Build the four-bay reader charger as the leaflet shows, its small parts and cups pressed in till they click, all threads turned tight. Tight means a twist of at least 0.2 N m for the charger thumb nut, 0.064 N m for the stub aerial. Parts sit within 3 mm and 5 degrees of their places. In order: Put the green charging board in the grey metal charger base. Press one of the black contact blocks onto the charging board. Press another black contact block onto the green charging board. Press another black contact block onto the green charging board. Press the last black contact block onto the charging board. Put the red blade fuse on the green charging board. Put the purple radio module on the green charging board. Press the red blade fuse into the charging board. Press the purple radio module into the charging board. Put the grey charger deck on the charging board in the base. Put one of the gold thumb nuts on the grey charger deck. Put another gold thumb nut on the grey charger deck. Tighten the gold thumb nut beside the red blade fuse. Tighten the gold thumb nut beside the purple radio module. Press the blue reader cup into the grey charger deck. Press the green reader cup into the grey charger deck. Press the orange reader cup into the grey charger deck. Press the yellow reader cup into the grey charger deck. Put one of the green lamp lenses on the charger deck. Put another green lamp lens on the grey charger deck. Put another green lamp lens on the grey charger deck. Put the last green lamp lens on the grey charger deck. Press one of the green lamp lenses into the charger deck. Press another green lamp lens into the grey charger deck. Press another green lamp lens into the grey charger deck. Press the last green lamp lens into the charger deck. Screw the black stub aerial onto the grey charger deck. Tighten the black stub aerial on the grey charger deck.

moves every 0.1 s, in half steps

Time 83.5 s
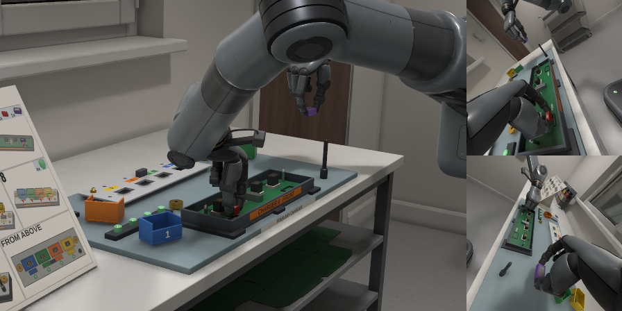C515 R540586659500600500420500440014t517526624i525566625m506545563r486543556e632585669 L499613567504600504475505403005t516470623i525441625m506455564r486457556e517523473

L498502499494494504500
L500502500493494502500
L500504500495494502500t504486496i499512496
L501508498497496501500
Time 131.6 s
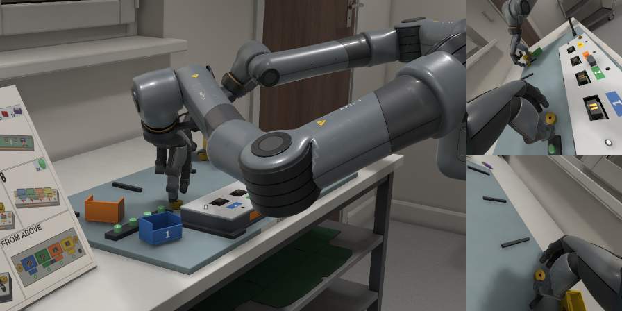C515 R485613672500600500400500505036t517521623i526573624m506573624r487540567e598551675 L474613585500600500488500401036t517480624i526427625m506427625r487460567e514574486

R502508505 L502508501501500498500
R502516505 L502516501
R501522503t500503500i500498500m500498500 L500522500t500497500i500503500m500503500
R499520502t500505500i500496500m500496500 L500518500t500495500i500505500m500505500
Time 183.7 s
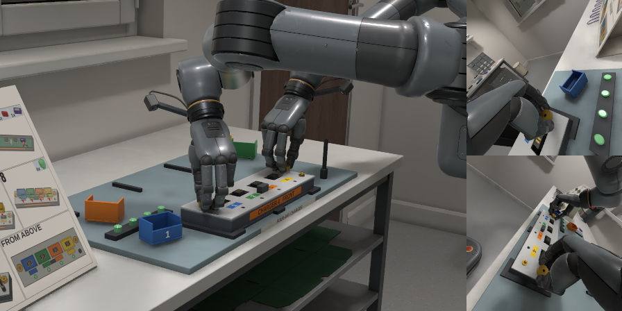C515 R526609628500600500441500419020t516531623i525567625m506567624r486543556e612519676 L488610564500600499458501591019t518471623i525434625m506436624r486457556e503533510

R497498501500418500500t500500499i500502499m500502499e458548503 L499498502502420501500t500501499i500499499m500498499e502502490
R497500501500398500500t500499500i500502500m500502500 L500498500500400500500t500502499i500499499m500498499
R496500500499388502500i500502500m500502500e419548482 L498498499500392500500t500503500i500497500m500497500
R496500499499384502500t499500500m500500501 L499500497500388500500i500497500m500498500
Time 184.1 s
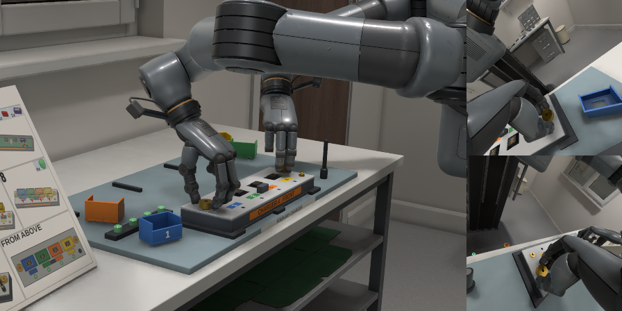C515 R525609628499600500512500401023t516530623i526569624m506569624r486543556e600529675 L488609565499600499407499538025t518473623i526431624m506434624r486457556e503533505

R498500499500382500500m500498500e409528459 L499500497500388500500e513492437
R498502499501384498500m500497500 L499500497503388499500t500501500i500501500m500499500r500501504
R498500499500384500500i500498500e422514447 L501498498502386501500t499501500r500503506e525482416
R498500499502384501500t501496500r500499503 L501498496502386501500m500499501r500502508
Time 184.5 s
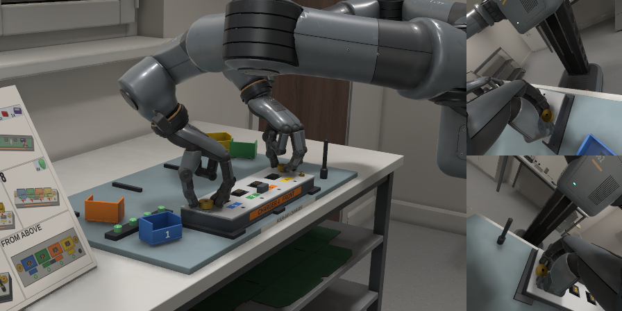C515 R525609628499600499583500444022t515530623i526569625m506567624r486543556e582534666 L488610564499600499411499455026t517475623i526431624m506433624r487460561e507531490

R498500499502382501500i500497500e446502452 L501498496502388501500m500499501e542470416
R498502499502386501500m500501500 L503500497502390501500r500500504
R498500499502404501500 L502498501503406499500
R498500499502428501500i500497499e485492484 L502500501503428499500
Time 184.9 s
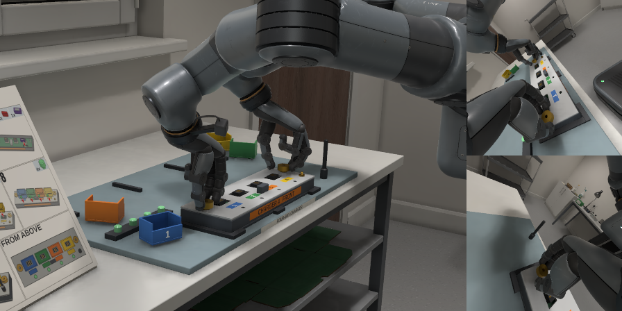C515 R525609627500600499598500518026t516526623i525569625m506568624r487542559e574535659 L488609564500600499466499406027t517475623i526431624m506432625r487460566e516526474

R498500499503460499500i500496499m500499500 L502500501502460501500r500500501
R500500500503486499500
R497500501500498500500 L500502500500498500500
R497500501i500497499m500498499
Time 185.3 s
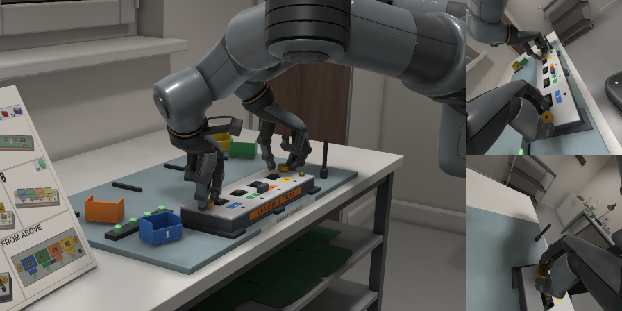C515 R524609627500600500596500529026t516526623i525567624m506569624r487542559e573534657 L488609564500600500477500403027t517475623i526431624m506432625r487460567e518524471

hold
Rt501499501i500499500m500499500r500498508 Lt500499500i500502500m500502500
Rt501502501i500501500m500501500 Lt500496500i500504500m500505500
R500502500t500503501 L500502500i500504500m500505500
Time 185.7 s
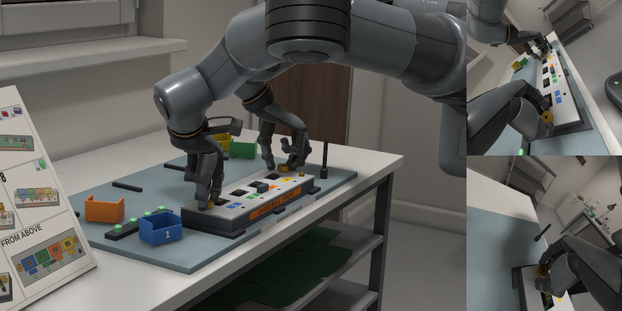C515 R524609627500600500596500529026t517527623i525568624m506569624r487540566e573534657 L488610564500600500477500403023t517474623i525434624m506435625r487460567e518524471

R500504500t500504500i500501500 L502504501t500501500i500504500m500505500
R500504500500502500500t500505500i500501500 L502504501500502500500i500504500
R500502500500516500500t500502500m500501500 L500502500500516500500t501494499i500502500m500503499
R499500502500534500500t501508498i500497500m500496499r500500499 L500500500500534500500t502477494i499509497m500509496r500500498
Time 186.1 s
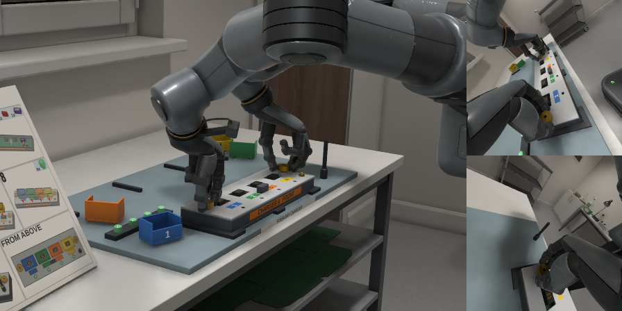C515 R524609627500600500598500521022t517531624i526569624m506570624r487540567e573535657 L488610564500600500469500405019t517473623i525437625m506439624r487460567e518525471

R499500502500552500500t502521492i499488497m500488496r500500497 L497500501500554500500t504466487i499515494m500514492r500500497
R501500503500568500500t504533484i498481494m500482493e514502514 L497500501500568500500t504464484i499518492m500516491r500500497e468514546
R501500503498574499500t505535481i498479493m500481492r500500497 L499498502500574500500t503462482i498520491m500517491r500500497
R504498501498576499500r500500497 L501498503500576500500m500516492r500500497
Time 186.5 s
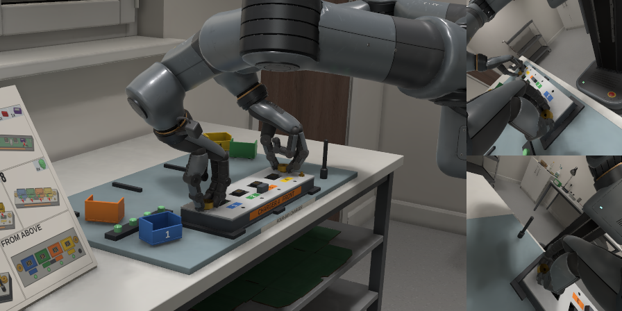C515 R524610628500600500596500471015t517536622i525567624m506567623r487540563e576536660 L488610564500600500427500432014t520469623i525437624m506441623r487460563e512528480

R504498501500576500500t505534482r500500497e532496529 L501498503499576502500r500500497
R504498500500576500500r500500497 L501498503499578502500t501464482r500500497
R504498500500574500500r500500497e544488531 L499498502500578500500t501465483i498520492m500515492r500500497
R503498497498574499500 L499498502498576499500t500466484i498519492e481508561
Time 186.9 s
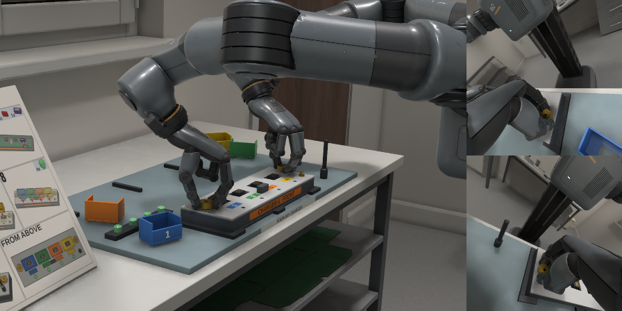C515 R525610628500600500564500423015t517535622i525566624m506566623r487540559e584534667 L488610564500600500401500483014t521469623i525436624m506441623r487460559e506533491

R503498497500574500500t506535481r500501498 L501498503499576502500t499467485m500514493r500499498
R503498497500572500500 L501498503499574502500
R503498497500556500500 L499498502500558500500t498469485m500513493r500499499
R501498496497536501500r500501499 L499498502500538500500
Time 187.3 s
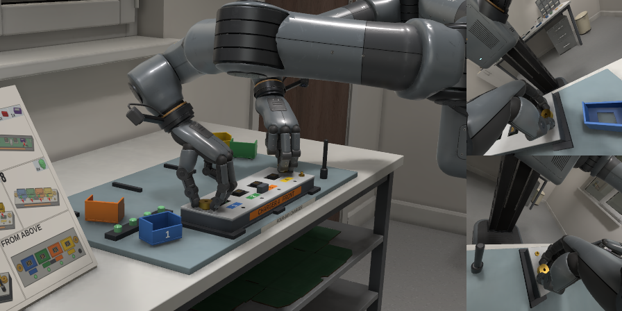C515 R526610629501600500521500402015t517535622i525566624m506566623r487541558e594532673 L488610564501600500404501530014t522469622i525436624m506441623r487459557e504534502

R501498496499526502500 L499498502499528502500t496469486i498519493r500498499e499492519
R502498494500524500500e517490506 L500498500499526502500t496468485i498521492m500514493
R500498494500524500500 L500498500499526502500
R500498496500522500500 L500498500500528500500
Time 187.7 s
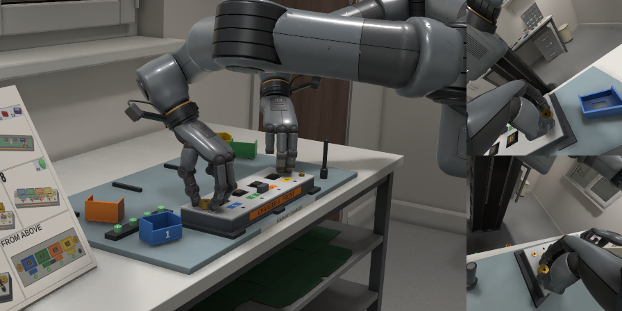C515 R526610628501600500502500400015t517535622i525566624m506566623r487542557e599530675 L488610565500600499412501547013t522468622i525435624m506442623r486457556e503533505

R501498498500490500500 L501500498500490500500
L499500497t493468485m500512494
hold
hold
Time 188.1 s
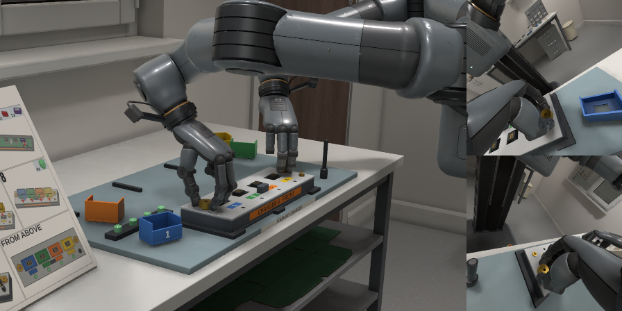C515 R526610629501600499508499400015t517535622i525566624m506566624r487542557e599531675 L488610565500600499408501540014t521468622i525435624m506441623r486457556e503534504

hold
R501496496501514503500 Lt494469486
R504494495501532503500
R504494495502550501500e541472509 Lt493470486i498521492
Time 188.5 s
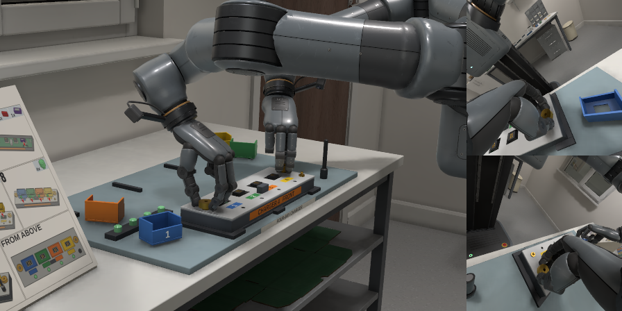C515 R526610628500600500490500400015t517535622i525566624m506566624r487542557e602530676 L488610564500600499408501539014t520469622i525435624m506441623r486457556e503534504

R504494495502564501500
R503496497502568501500 Li499520493m500512494
R503496497500568500500 Lt493470487
R501496496499556502500e529460496
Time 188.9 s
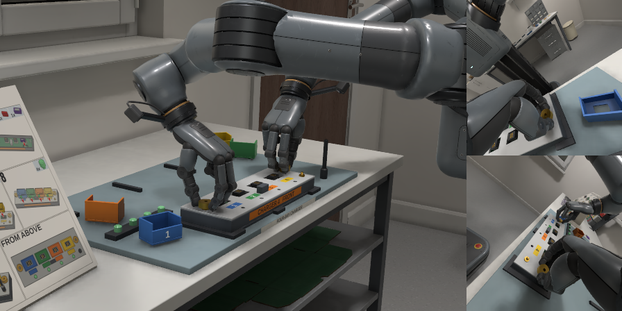C515 R527610628501600500443500418015t516535622i525566624m506566624r487542557e611523677 L488610564500600499408501539014t519469623i525435624m506441624r486457556e503534504

R501496496499542502500 Lt493471487
R501494498502522501500
R501494498502506501500 Lt505474490i498523492m500513495
Lt514478492i499518494
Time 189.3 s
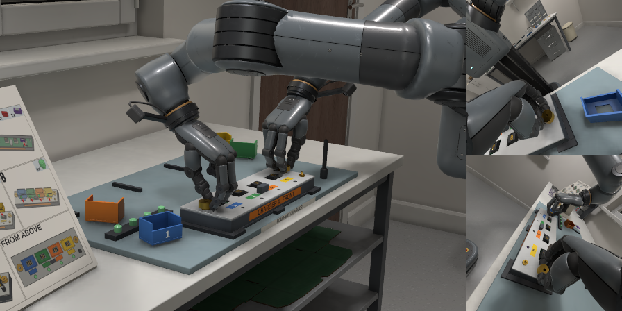C515 R527610628500600500432500427015t516535622i525566624m506567624r487542557e613518676 L489610565501600499409501540000t503458618i525438624m506446622r486457556e503534505

Lt515485496i499515495m500509496
Rt505527487i499485495m500486494 Lt514491499i499512497m500505498
Rt502510497i500495499m500495499 Lt513498501i499508498m500501499
R499494497500494500500t500499500i500501500m500501500 Lt512501502i499507498m500499500
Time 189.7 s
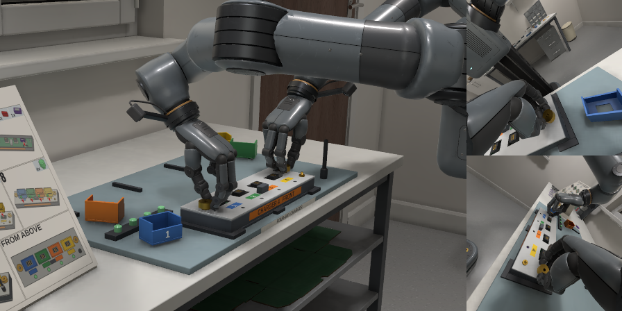C515 R527609628500600500432500426017t516534623i525567625m506568625r487542557e613518676 L489610565501600499409501541003t506460620i525437625m506446623r486457556e503534505

R498494499502472501500t500499500i500501500 Lt511502502i499506498
R497494501502446501500t500499499i500501499m500501499 Lt511503502m500498500r500500501
R497496501501420498500t500498500i500501500m500501500 Lt510504502i500505499m500498501r500501502
R497500501501402498500i500502500m500501499e436546493 Lt509504502m500498501r500501503
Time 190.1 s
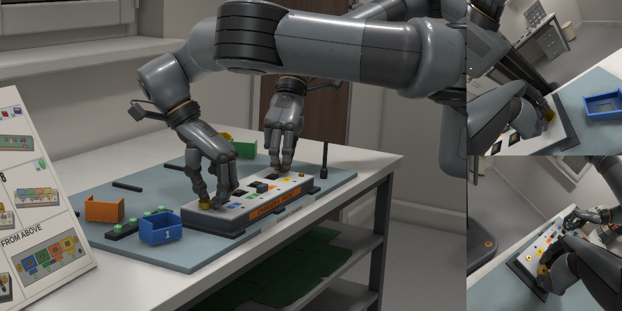C515 R527608628500600501473501404021t516532622i526569624m506571624r487542557e609525677 L489610565500600499409501541009t509465622i525436625m506444623r487458558e503534505

R496502500500392500500 Li500504499r500501504
R494500500500388500500t500499500i500499500e413530469 Lr500501504
R494502498501386498500i500497500 Lt507500501
R494500498503386499500t500499500m500499500e413520452 Lt502495499i500506499
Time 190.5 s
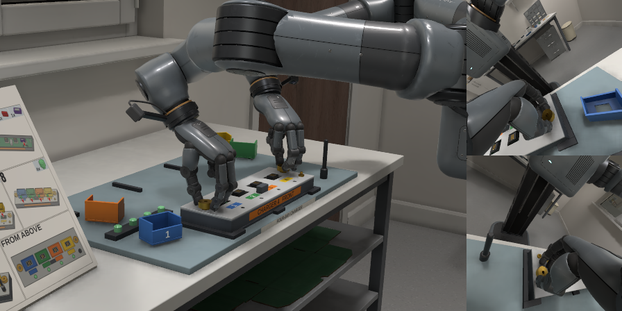C515 R526608628499600499554500416023t517530623i525568624m506571624r487542557e591533671 L489610565500600499409501541015t514470624i525435626m506443624r487459562e503534505

R496502500503388499500i500498500m500497501 L495502496500500500500t501490497i499507498m500502499r500500499
R494502498504386501500e432504449 Lr500500497
R494502498504386501500m500497500 Lt501490497i499508498m500503499
R497500497504390501500e462496464 Lt502487496i499510497m500504498r500499497
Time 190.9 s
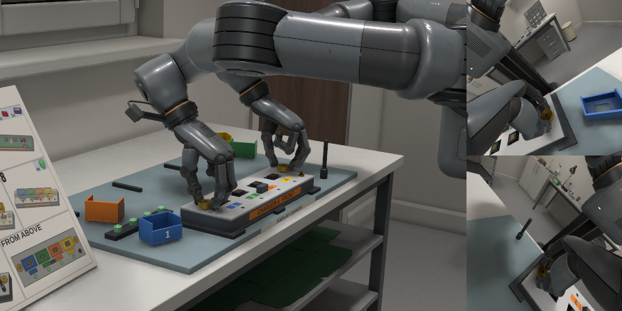C515 R525608628499600499599500486021t516530623i525567624m506568624r487542557e577535662 L489610565501600499409501541013t513469623i525435625m506443624r487459559e503534505

R497502497504406501500 Lt502483495i499512497m500506498
R498502499504428501500t499501499 Lr500499498
R498502499504460500500
R498500499502486501500 Lt502486496i499511497m500505498
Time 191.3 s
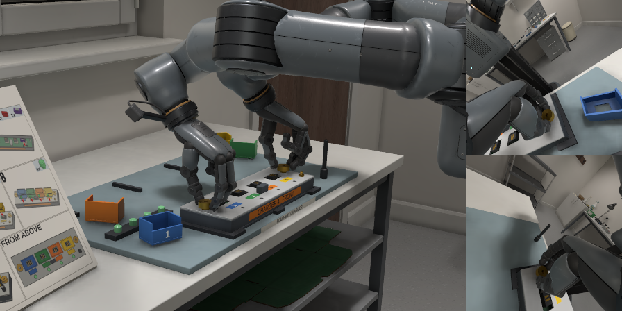C515 R525608627500600500595500530021t516530622i525567624m506567624r487542557e573535658 L489610565501600499409501541012t512468623i525435626m506444624r486457557e503534505

Rt500501500 Lt501489497i499509497m500503498
R500500500 Lt501491498i500508498m500502499
Rt501496501i500499500m500501500r500498510 Lt502494499i500507499m500501500
R500502500i500496500 Lt502493498i500507498
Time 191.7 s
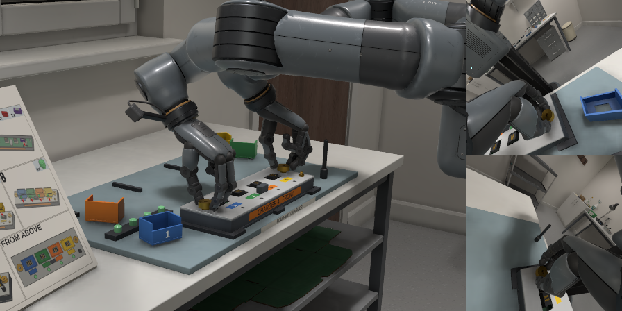C515 R525608627499600500595501530022t516528623i525566624m506568624r487540563e574534658 L489610565501600499409501541013t512469623i525435626m506443624r486457557e503534505

Rt501496501 L497502497
R500502500i500496500r500500502 Lt502495499i500506498m500501499
R498502499500502500500t501512497i500495498m500495498r500500499 Lt502494499r500500501
R498502499500516500500t503529490i499487495m500487495r500500497e497496497 Lt501490498i500508498m500502499
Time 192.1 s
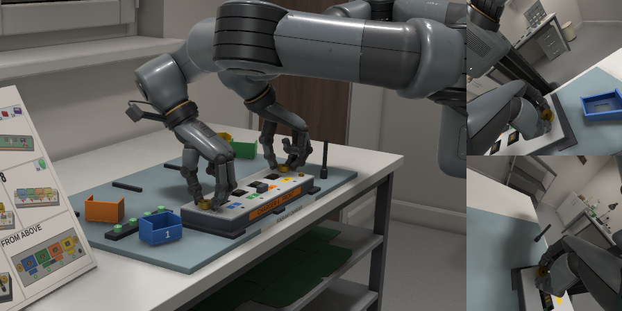C515 R525609627499600500596501528018t517530622i525563624m506566623r487540566e574535658 L489610565501600499409501541014t513469623i525435625m506443624r486457557e503534505

R498502499500534500500t505539482i498481492m500482492 Lt501486496i499509497m500504498
R500500500500552500500t504530487i499484494m500486494r500500497 Lt501486496r500500499
R502500501500568500500t503524491i499486496m500488496r500500497 Lt501488497i500509498m500504499
R502500501498574499500r500500497e518502520
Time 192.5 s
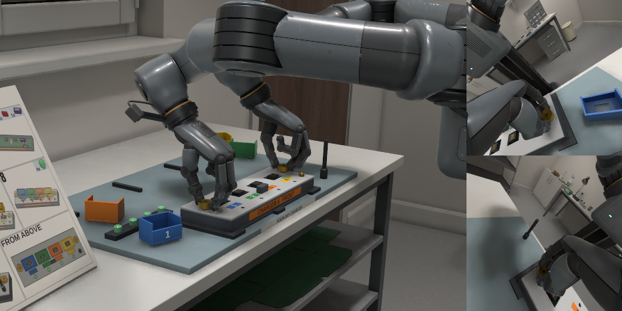C515 R525609628499600501599501485015t516532622i525563624m506566623r487540562e575535660 L489610565501600499409501541013t512468623i525435625m506443624r486457557e503534505

R502500501498576499500t504526490i499485495m500486495r500500497 Lt502487497i499510498
R502502501500576500500r500500497 Lt501490497i500509498m500503499
R502500501498576499500t505524491i499486495m500487495e536498530 Lt502493498i500507498m500502499
R502500501498576499500t505528488i499485494m500485494r500501498 Lt503495499m500501500
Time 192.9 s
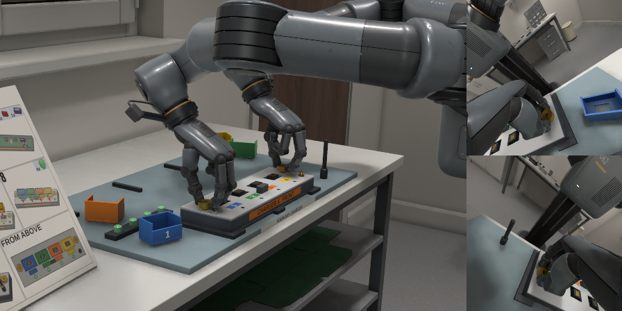C515 R526609628499600500574501433015t516532622i525562624m506566624r487540559e582535666 L489610565501600499409501541013t512469623i525435626m506443624r486457557e503534505

R502500501500574500500t506532485i499483493m500483492 Lt503496500i500505499r500500501
R502500501500574500500t507535482i498481492m500481491r500501499e553484530 Lt503496499m500499500r500501502
R502500501498576499500r500501499 L497502497t503497499r500501503
R501500498498576499500r500501499 Li500505499r500501504
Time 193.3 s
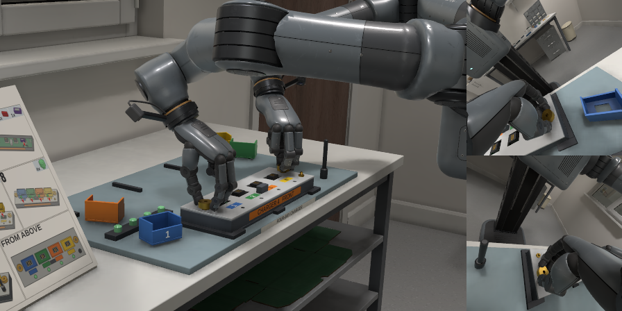C515 R526609628499600500526501404014t513533622i525562624m506566624r487542557e593532673 L489610565501600499409501541015t513470623i525435626m506443624r487458559e503534505

R501502498498576499500t510534483r500501499e559482524
R501502498500576500500 Lt501492498i500506498m500502499
R501502498500576500500e559468514 Lt501488497i499508498m500503499r500500499
R500502500498576499500 Lt501485496i499509497m500504498r500500497
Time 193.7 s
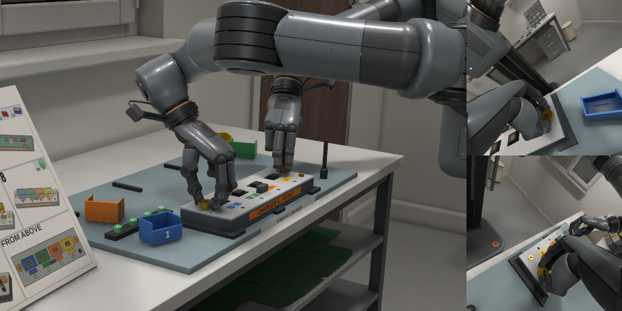C515 R527609628500600501470501405013t512535621i525561624m506566624r486543557e606527677 L489610565501600499409501541013t512469623i525436625m506444624r487459561e503534505

R500502500500574500500 Lt502484495i499510497m500504498
R499506502500552500500t509531484i498481493m500479491 Lt502486496r500499497
R499506504498528499500t509530485i499482493 Li499509498m500503499
R498506506500518500500t510529486i499484493m500480492e505486498 Lt502487497
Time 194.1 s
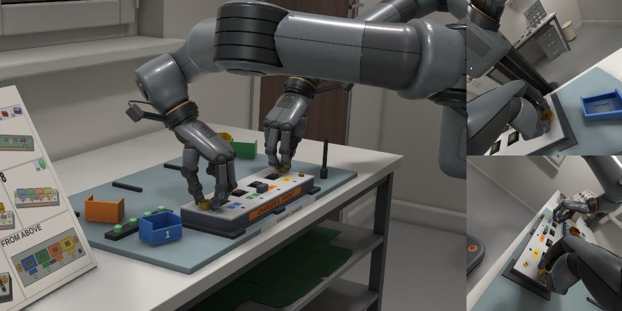C515 R527608627500600500441500419006t510539620i524557624m506565624r486543557e613521677 L489610565501600499409501541013t512469623i525436625m506444624r487458557e503534505

R498508506500516500500t510525489i499487494m500482493
R497508507500514500500t510518493i499490496m500486495 Lt501489497i500508498m500503499r500499499
R497508507501514498500t509513496i500494498m500489496 Lt502492498i500506498m500501499
R497508507503510499500t509509498i500496499m500490497 Lt503494499i500505499m500501500
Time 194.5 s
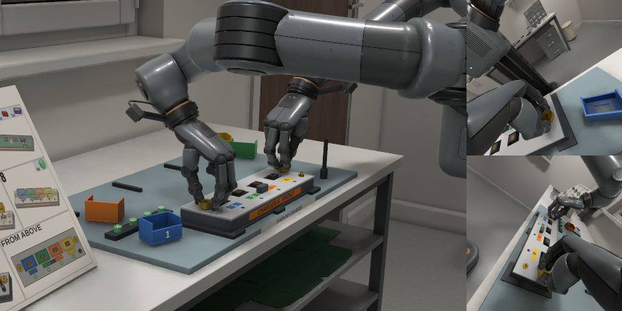C515 R527608626500600500433499426006t509539620i524556623m506566625r486543557e614519677 L489610565501600500409501541013t512469623i525436626m506444624r486457556e503534505

R497502501500498500500t509508498i500497499m500491497 L497502501m500501500r500501501
Lt503494499r500501502
Rt508511497i500495498m500489496
hold
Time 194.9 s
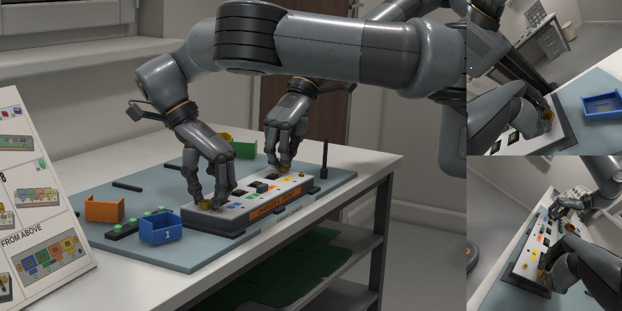C515 R527608626499600499434499424006t510538621i524556623m506564625r486543557e614519677 L489610565501600499409501541014t513470623i525435626m506443624r487458558e503534505

L498502499
Lt502495499m500500499r500500501
R501504503t507506499i500500499m500495498r500499502 Lt502496499i500505498m500499500r500501502
R501502503t506495501i501508501m500502500r500498506 Lt503497499r500501503
R501498503t505487502i501514502m500507501r500499506 Li500505499r500501503
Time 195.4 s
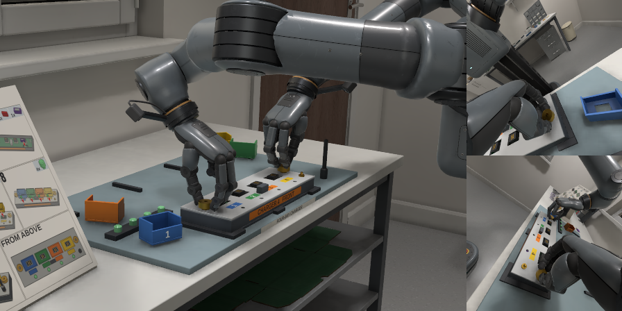C515 R527607626499600499434499425008t513537622i525558623m506563624r487541559e614519677 L489610565501600499409501541014t513470623i525435625m506443624r487459560e503534505

R502496501t504485502m500508501r500499506 Lt501494499i500506499m500501500
R500496500t502488501r500499505 Lt501488497i499509498m500504499r500499500
R499494502500496500500t501496500m500502500 Lt501482495i499512497m500507497r500499498
R497494507503474499500r500500502 Lt502485496i499511497m500505498r500500497
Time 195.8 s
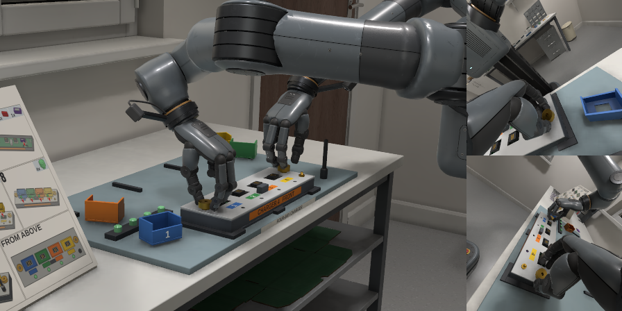C515 R527606627499600499435499424032t517522624i526570625m506571625r487540566e615519677 L489610565501600499409501541012t512468623i525435626m506444624r487458561e503534505

R496496511503450499500t499501500 Lt502489497i499510497m500503498r500500497
R495500507501434498500 Lt502493498i500507498m500501499
R497500501500426500500e446532495 Lt502495499r500499498
R496498499500430500500 Lt503496499i500506498m500500501r500499499
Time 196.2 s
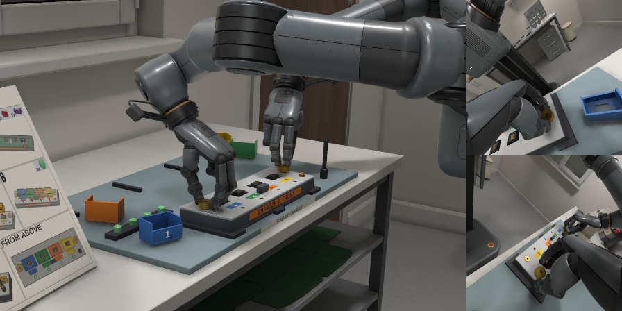C515 R527606628500600500475500403031t517523623i526570625m506571625r487540567e607526677 L489610565501600499409501541013t512469623i525435626m506443624r487458558e503534505

R496498499500442500500 Lr500500501
R498502499500466500500 Lt502494499i500506499m500501500
R499502502500488500500 Lt501492498i500507499m500502499
Lt500490497i500508498m500503498r500500499
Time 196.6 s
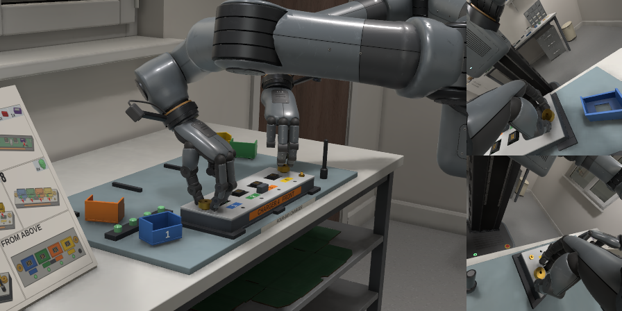C515 R526606628500600500504500400031t517523624i526570625m506571625r487540567e601529676 L489610565500600499409501541013t513469623i525435626m506443624r487458559e503534505

Lt501492498m500502499
Lt502494499i500507498m500501499
Lt502495499
Lt502493498
Lt501492498
Lt501491498i500508498m500503499r500499499
R499506497 Lt501489497i500509498
R499514497i500499500m500499500 Lt501489497
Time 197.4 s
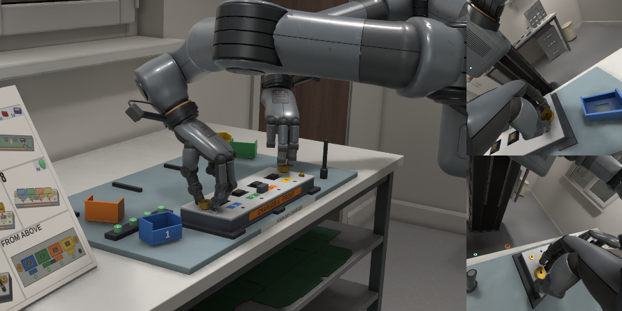C515 R526606628500600500503500400031t517523624i526570625m506571625r487540567e601529676 L489610565500600499409501541013t512468623i525435626m506443624r486457557e503534505

R499516497t500501500 Lt501490498
R500512500t500503500i500496500m500496500 Lt501492498i500508498
R500508500t500505500i499494500m500494500 Lt502493498i500507498m500502499
Ri499494500m500494500 Lt503495499m500501500
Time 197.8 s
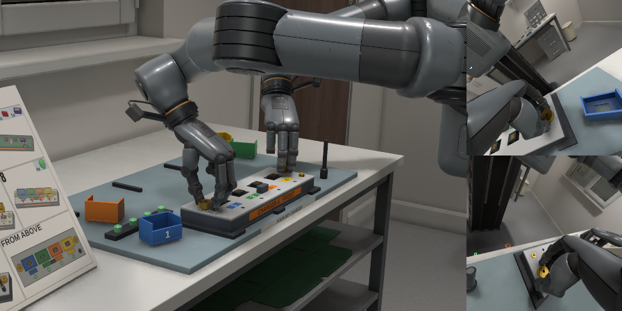C515 R526609628500600500503500400025t517526624i525566625m506568625r487540567e600531676 L489610565501600499409501541013t512468623i525435626m506443624r486457557e503534505

R500502500t500504500i499494499m500500499 Lt503496500i500506499r500501501
R499502502t500504500i500499499m500501499 Lt503495499r500501502
Rt500504500 Lr500501502
Rt501506499i500495499m500496499 Lt502496499m500500499r500501502
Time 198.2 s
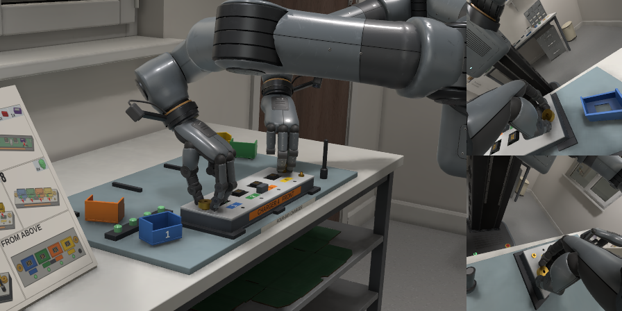C515 R526609628500600500503500400019t517531624i525565625m506568625r487540567e600531676 L489610565500600499409501541014t513469623i525435626m506443624r487458559e503534505

Rt502521492i499486496m500487495r500500497 Lt503497500i500505499r500501502
R500500500501502498500t504533484i498479492m500481492e499492497 Lm500499500r500501503
R500500500501508498500t505536482i498478491m500480491r500500497 Lt503497500
R498500499500516500500t504529487i499482493m500484493r500500497 Lr500500502
